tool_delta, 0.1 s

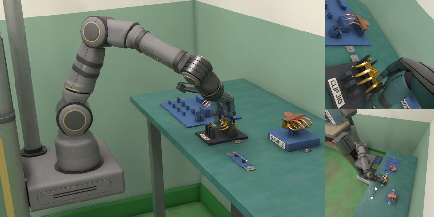R 146 547 1451, 4 100 4, 73 -5 68, 18, tips 13 18 104, 13 61 105, 5 36 63. Base. Camera 1399, -2 32 95, 100 5 0

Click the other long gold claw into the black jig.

R501499505500500507501t499499500i500500500m500500500 B500500500
